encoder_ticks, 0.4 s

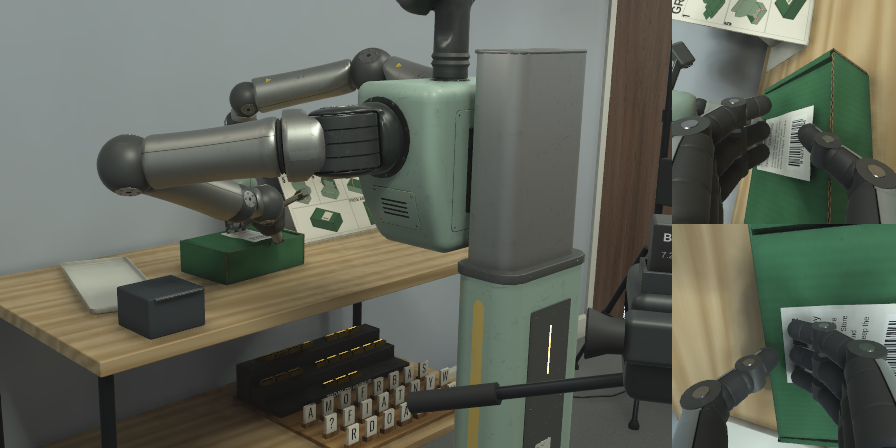R joints 107 -6 -127 53 -63 30 -32, 687 -7 853, 13 1 -99, -99 -8 -13, 8, tips 0 -14 145, 23 12 147, 0 12 147, -23 12 147. L joints 83 46 -113 125 10 -39 105, 560 -13 878, 69 -63 -36, -52 -10 -85, 22, tips 0 21 145, 23 -19 146, 0 -19 146, -23 -19 147. Torso joints 612. Base. Camera -892 1175 1302, 70 -68 -22, -69 -72 1
3269,1984,608,2648,1326,2390,1681,8,0,-14,145,23,12,147,0,12,147,-23,12,147,2991,2568,759,3475,2160,1607,3245,22,0,21,145,23,-19,146,0,-19,146,-23,-19,147,612,0,0,2048

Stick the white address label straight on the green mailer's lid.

3260,1983,606,2649,1329,2387,1683,17,0,-14,145,23,21,150,0,20,149,-23,20,149,3106,2675,738,3509,1970,1763,3264,22,0,20,145,23,-18,146,0,-18,146,-23,-19,146,611,0,0,2048
